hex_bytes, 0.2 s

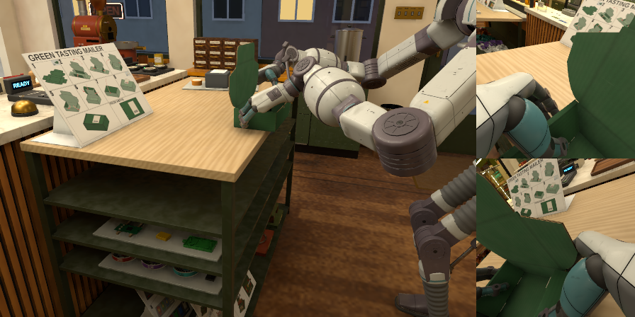R 100 305 1395, 1 55 -83, -98 16 9, 84, tips 24 6 153, 30 110 155, 6 110 154. L 48 341 1180, -37 74 56, 75 -12 65, 38, tips 23 -29 152, 30 -86 154, 6 -88 154. Base. Camera 1240, 0 39 92, 100 -1 0

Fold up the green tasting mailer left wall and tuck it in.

8008008008008008006C07F67F27FF8008008008008008007C77EF81389B7F488CD7E8057E57FC8008307F780081C7F3800800800
